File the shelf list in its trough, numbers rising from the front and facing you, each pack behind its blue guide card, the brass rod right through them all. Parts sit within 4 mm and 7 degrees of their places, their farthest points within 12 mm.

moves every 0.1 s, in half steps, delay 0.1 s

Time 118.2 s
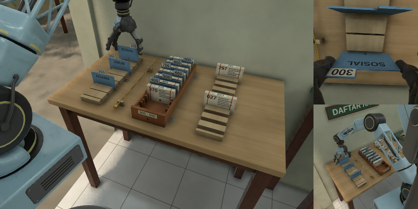C540 R458625518500600500409500541121t500427676i530605671m500571679r470606671e454496420

R514398469
R528420443i500499501m500493501r500497501
R539440420
R545462402
R548478393
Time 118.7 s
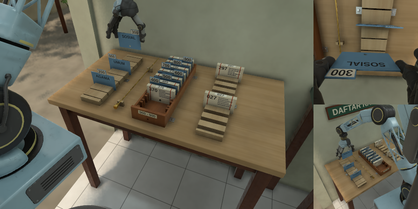C540 R464604506500600501409500540121t500427675i530600674m500571678r470601673e454481406

R551488390499500501500
R551492390
R551490390
R548490391
R550490392
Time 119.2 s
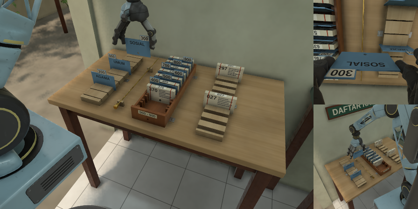C540 R476601478500600501408499540121t500426676i530600674m500571678r470601673e457467386

R550490392499500501500
R551490390
R550490392
R550494392
R548502393
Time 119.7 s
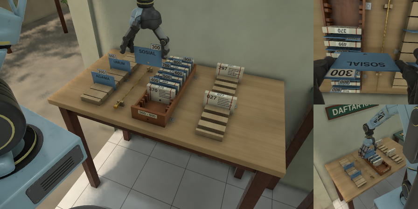C540 R489598451499600501408499540121t500426676i530600674m500571678r470601673e457458367

R545522402
R539548418
R528572443
R515584470
R504576490
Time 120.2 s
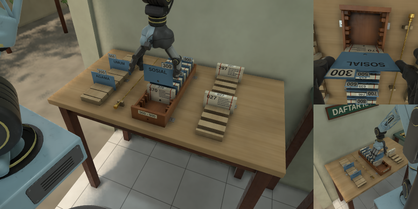C540 R498609430499600501408499540121t500426676i530600674m500571678r470601673e459456359

R500556500500500500500
R499532501
R500514500
hold
hold
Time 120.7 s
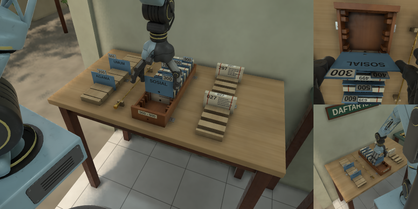C540 R498620430499600501409499540121t500426676i530600674m500571678r470601673e466461364

hold
hold
R500506500
R500514500
R500516500
R500512500
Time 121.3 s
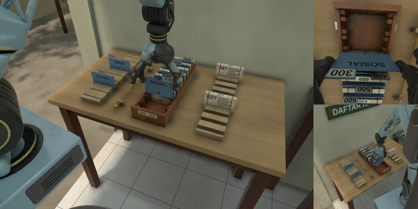C540 R499621430499600501409499540121t500426676i530600674m500571678r470601673e467462365

R499512501
R499516501
R500522500
R500528500
R500532500
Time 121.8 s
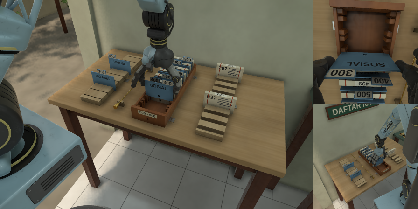C540 R498626430499600501409499540121t500426676i530600674m500571678r470601673e469463367

R500532500
R501528499
R500522500t500504501m500495501
R499516501t500501500m500498500
R499508499t500499500m500501500
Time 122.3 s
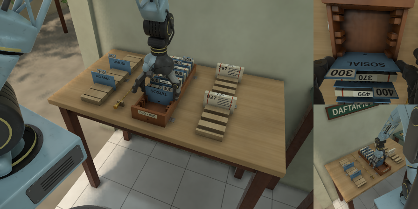C540 R499633430499600501409499541121t500426676i530600674m500571678r470601673e472467371

R499502499
Rt500499500m500501500
Rt500499500m500501500
Rt500497501m500503500
Rt500495501m500504500
Ri500506497m500505500r500506497
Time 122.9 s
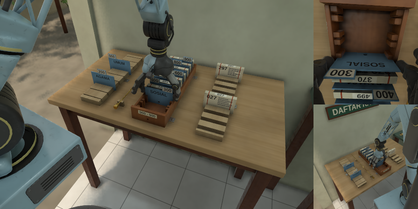C540 R498634430499600501409499540126t500424676i530600674m500573678r470601673e473468372

R500486500t500496500i500515491m500506500r500514492
R500464500t500497500i500516490r500518488
R500432500i500515489r500515489
R500406500i500511491r500511492
R507392501i500508493r500507495
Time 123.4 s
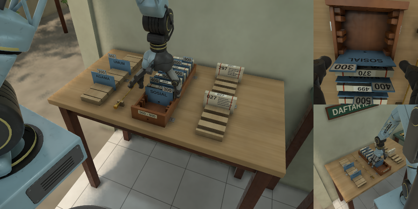C540 R498627430499600501408499540139t500418676i530616664m500580678r470617663e469464368

R513394507i500505496r500504497
R534412519
R560432533i500501499
R587460546
R600484553
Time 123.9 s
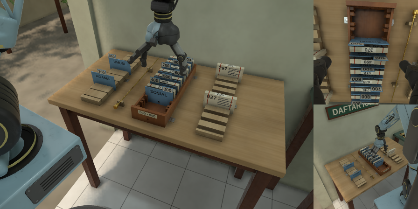C540 R505603433499600501408499540140t500417676i530624657m500581678r470624658e462457358

R604502557499500499500
R604508557
R605510555
R605512555
R604512557
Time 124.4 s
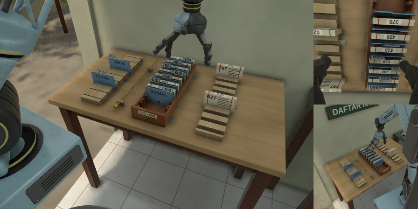C540 R530601447499600500408499540140t500417676i530624657m500581678r470624658e478469367

R603510558
R604510557
R605510555
R605512555500502497500
R604512557
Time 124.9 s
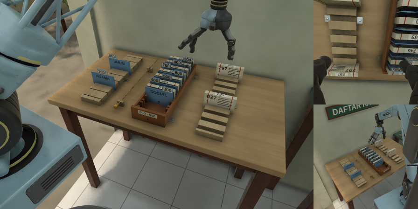C540 R557604462499600500408499540140t500417676i530624657m500581678r470624658e493487378

R597524555
R591538550
R574554539e529604553
R551566528
R527564518
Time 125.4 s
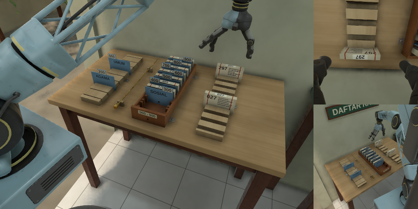C540 R581611474499600500409499541140t500417676i530624657m500581678r470624658e505515392

R511552508
R504530504
R499512501
hold
hold
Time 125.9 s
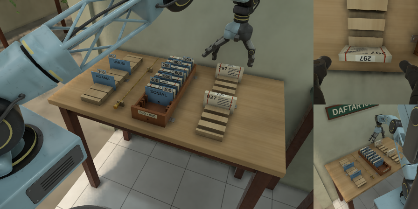C540 R584622477499600500409500541140t500417676i530624657m500581678r470624658e507524396

R500500500
R499514501
R499528501
R499542501
R500544500t500501500m500499500
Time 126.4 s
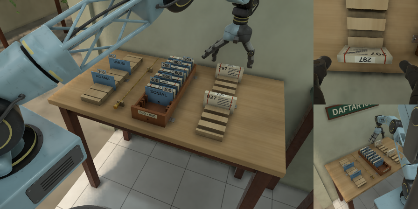C540 R584625477500600500409500541140t500417676i530624657m500581678r470624657e507525396

R499538499t500505500m500495500
R500526500t500508500m500492500
R500512500t500510500m500490500
Rt500501500i500499501m500497501
Rt500502501i500496504m500493502r500497502
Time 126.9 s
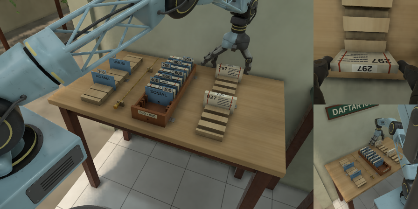C540 R584633477500600500409500541125t500424676i530624657m500573678r470624657e508529397

Rt500506501i500493506m500488502r500493506
Rt500510501i500492506m500485501r500492506
Rt500510501i500492506m500486501r500492506
Rt500510501i500492506m500486501r500492506
R499490499i500492505r500492505
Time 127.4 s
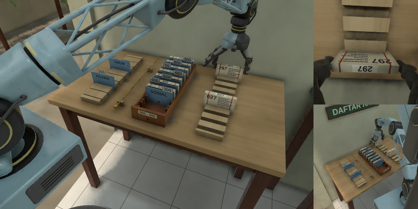C540 R584633477500600500409500541119t500426677i530616664m500569679r470616664e508529397

R499470499i500492505m500485501r500492505
R494442497i500492505r500492505
R484418493i500492505r500492505
R464410479i500492505r500492505e481414465
R442418465i500492504r500493503e474390449
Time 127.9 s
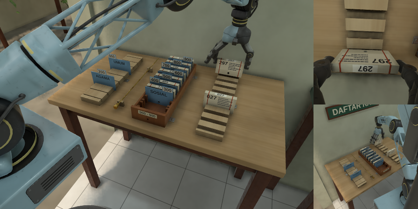C540 R583623476500600500409500541119t500427677i530604672m500569679r470604672e507522395

R423436453
R412454447
R405466446i500497501r500497501
R405470443
R405472443
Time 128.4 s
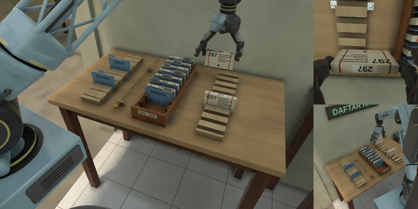C540 R564609465501600500409500541119t500426676i530596676m500568679r470596675e497494382

R405474443
R405474443500500503500
R403472442
R403472442
R403474445
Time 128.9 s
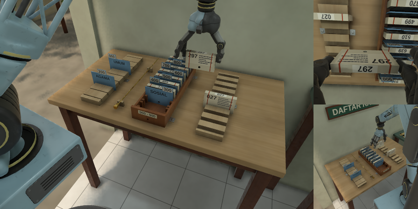C540 R539602450500600501409500541119t500426677i530594676m500568679r470595676e482473369

R403474445
R403472445
R405474443
R405478443
R409494447
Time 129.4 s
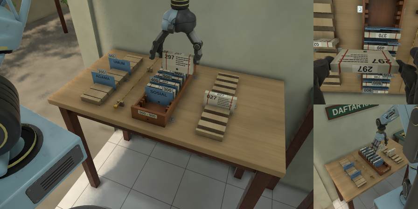C540 R515596436501600501409500541119t500426677i530594676m500568679r470595676e463457358

R417516453
R437546464
R462574476
R483588489500500503500
R494588497
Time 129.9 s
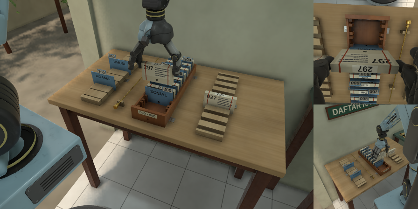C540 R497600425500600501409500541119t500426677i530594676m500568679r470595676e454453354

R500572500
R500552500
R500530500
hold
hold
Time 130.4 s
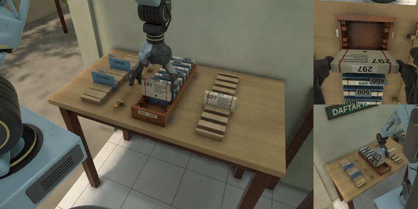C540 R496619425499600500409499541119t500426677i530594676m500568679r470595676e464459361

hold
hold
R500504500
R501510499
R501512499
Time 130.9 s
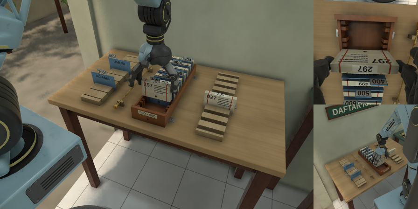C540 R496620425499600501409499541119t500426677i530594676m500568679r470595676e464459362

R500510500
R500510500
R500516500
R500522500
R500528500
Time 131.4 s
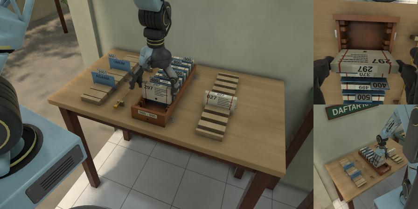C540 R496623424499600501409499541119t500426677i530594676m500568679r470595676e466461363

R500530500
R500532500
R500528500
R500522500t500507501m500490501
R500514500t500502500m500497500
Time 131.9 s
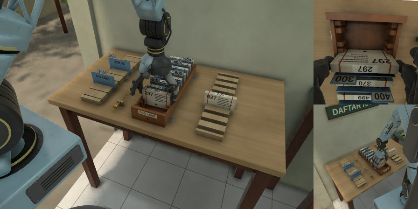C540 R496631424499600501409499541119t500426677i530594676m500568679r470595676e470464368

R499508499t500499500m500501500
hold
R500500500t500499500
Rt500499500m500500501
Rt500497501m500502501
Rt500496501m500503500
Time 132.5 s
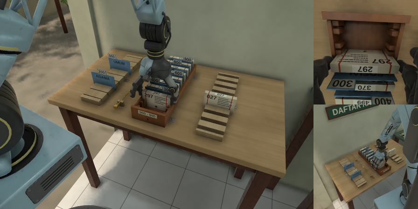C540 R496633425499600501409499541125t500423676i530594676m500572680r470595676e471465369

R500494500t500497501i500502499m500503500r500502499
R500476500t500497500i500515492m500506499r500514492
R500454500t500497499i500520489m500506499r500520489
R497426500i500520488m500505499r500518490
R487410507i500516488m500503499r500513491
R468410519i500511491r500511491
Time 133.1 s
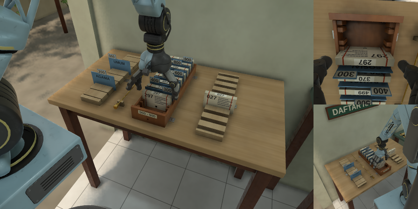C540 R496625425499600501409499541136t500419676i530612667m500578679r470612667e467461364

R445428533i500507494r500509493
R424454546i500504497m500501500
R410476555r500503498
R403492559
R403500559
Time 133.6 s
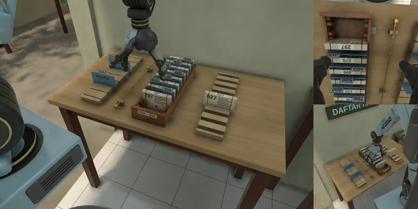C540 R481609433500600501409499541140t500418676i530624657m500580678r470625657e453454360

R403504559
R403504559500498500500
R402502558
R402502558
R405504558
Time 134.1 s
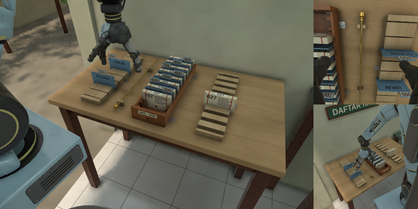C540 R457609448500600500409500540140t500418676i530624657m500581678r470624657e446455370

R409512556
R419520549
R434524539500500500500
R461528523
R482524513
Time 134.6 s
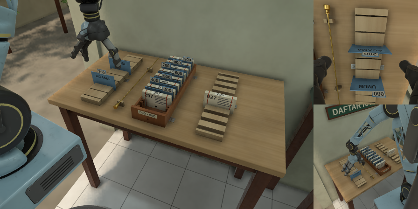C540 R435613461500600500409501540140t500418676i530624657m500581678r470624657e441459382

R496516501
R500504500
hold
hold
R503514497
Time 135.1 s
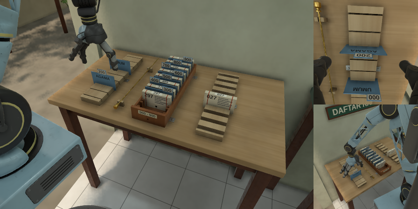C540 R433616463500600500409500541140t500418676i530624657m500581678r470624657e440461386

R504530499
R504546499
R501552499
R499552499
R500548500t500502500m500499500
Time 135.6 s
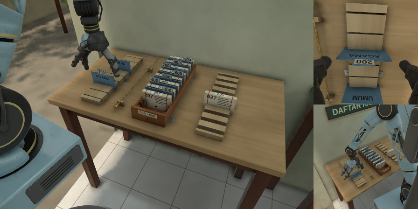C540 R433625462500600500409500540140t500418676i530624657m500581678r470624657e442464391

R501538501t500505500m500495500
R501528499t500508500m500492500
Rt500509500m500490500
R499504499t500500501i500499501m500498500r500499500
Rt500502501i500493506m500494501r500496503
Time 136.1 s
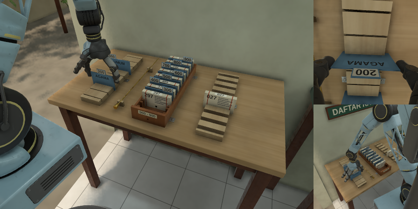C540 R433633462500600500409500541123t500426676i530624657m500572678r470624657e443469397

Rr500493506
Rt500505500i500492506m500493501r500494505
Rt500505500i500492506m500494501r500496503
Rt500505500i500492506m500493501r500497502
R500490500i500492505r500497502
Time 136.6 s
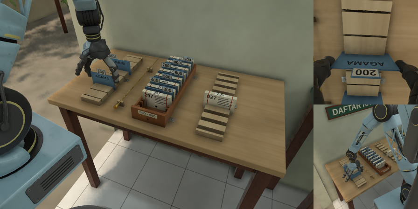C540 R433633462500600500409500541121t500426677i530614665m500571679r470613667e443469397

R500470500i500492505r500497502
R508446494i500493504m500492501r500496503
R521426487i500493504
R542426471
R565436454i500496502r500501499
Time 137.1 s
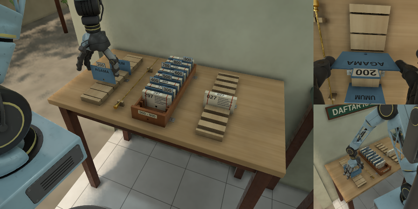C540 R436621461500600500409500540121t500426676i530603672m500571679r470609670e442464389

R583454441
R591466435
R594474432499500501500
R595478434
R594478432
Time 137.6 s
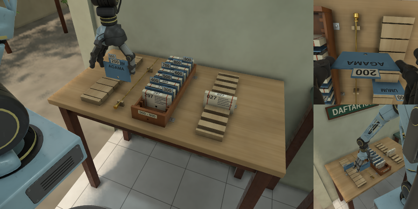C540 R457611445500600500408499540121t500426676i530600674m500571679r470606671e447456371

R594478435
R593480434
R595482434500502500500
R591492435
R584508440
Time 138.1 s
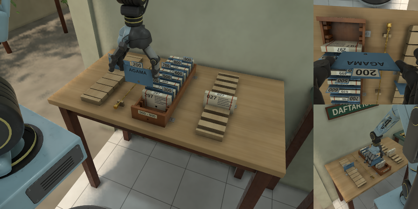C540 R481606429499600501409499541121t500426676i530600674m500571679r470606672e450452357

R567532451
R548554465
R527562481
R511552494
R501530499
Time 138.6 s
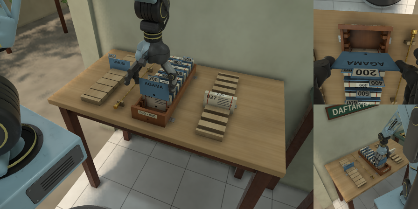C540 R494617419499600500409499541121t500426676i530600674m500571679r470606672e460456356

R499512499
hold
hold
R501506501
R500512500
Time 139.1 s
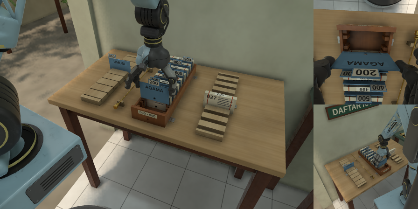C540 R494619419499600500409499541121t500426676i530600674m500571679r470606672e462457358

R499514501
R499510501
R500512500
R501516499
R501524499
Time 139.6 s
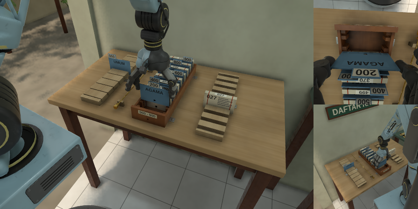C540 R494623419499600500409499541121t500426676i530600674m500571679r470606672e464458360

R500528500
R500532500
R499532499
R500528500
R499522499m500495500r500504498
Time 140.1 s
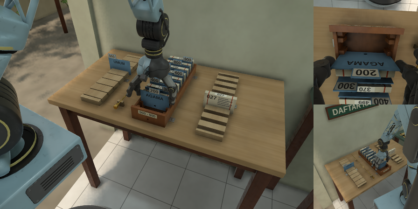C540 R494629419499600500409499541121t500426676i530600674m500571679r470606672e468462364

R500514500t500501500m500498500r500501499
R500508500t500499500m500501500r500499500
R500504500r500498502
Rt500499500m500501500r500496503
Rt500499500
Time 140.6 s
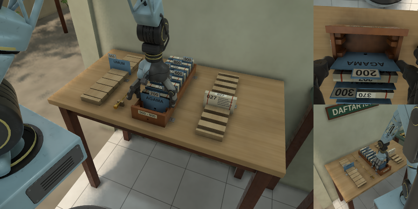C540 R494633419499600500409499541124t500425676i530600674m500572678r470606671e470464367

Rt500496500i500502499m500503500r500500501
Rt500493500i500509495m500507500r500509494
Ri500515490m500507500r500513491
R500486500t500496500i500516489r500509493
R500466500i500514490r500511491
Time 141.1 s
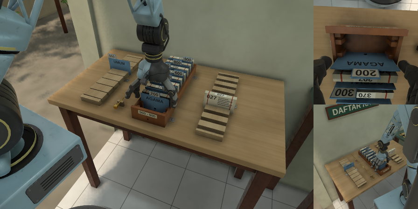C540 R494633419499600500409499541137t500418676i530610667m500579678r470613667e470464367

R503438500m500501500r500510492
R506416500i500507495r500509492
R525410500
R552422501
R581448503
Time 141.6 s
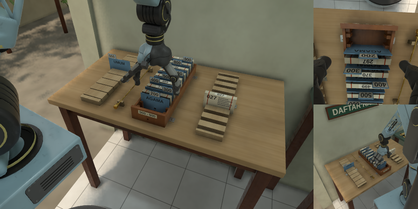C540 R497615419500600501409499541140t500417676i530624657m500580678r470623658e462457357

R603476503
R615498503r500501500
R619510501
R616514501499500499500
R617514503i500500499
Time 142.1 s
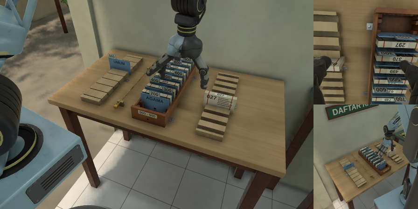C540 R524611420499600500409499541139t500418676i530624657m500580678r470625656e472461354

R617518503
R616520501i500501499
R605524502
R591530502500500497500
R565534502
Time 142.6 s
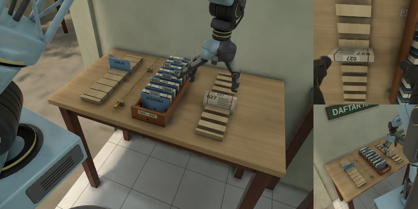C540 R552616421499600500409499541139t500418676i530625656m500580678r470625657e489473356

R537534502
R513522501
R501510501
hold
hold
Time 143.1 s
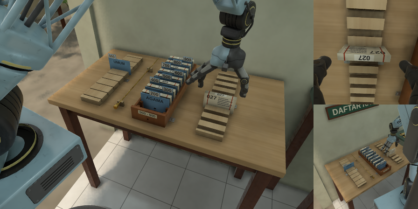C540 R559622421499600500409500541139t500418676i530625657m500580678r470625657e496480358

hold
R501514499
R501528499
R501542499
R500542500t500502500m500499500
R500536500t500505500m500496500
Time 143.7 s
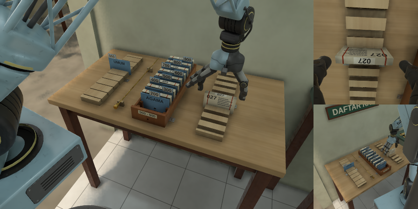C540 R559627421500600500409500541139t500418676i530625657m500580678r470625657e498482359

R500526500t500508500m500492500
R500512500t500510500m500490500
Rt500500501i500499501m500498500
R500500500t500501501i500495504m500495501r500497503
Rt500505502i500493506m500490503r500493506
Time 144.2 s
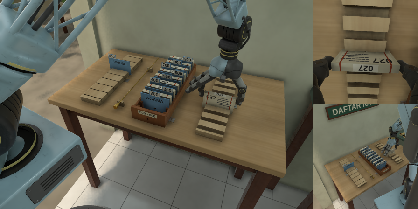C540 R559633421500600500409500541123t500425676i530625657m500572678r470625657e500485361

Rt500511501i500493506m500485502r500492507
Rt500511501i500492506m500486501r500492506
Ri500492506r500492506
R500490500i500492506r500492506
R500472500i500492505m500486501r500492505
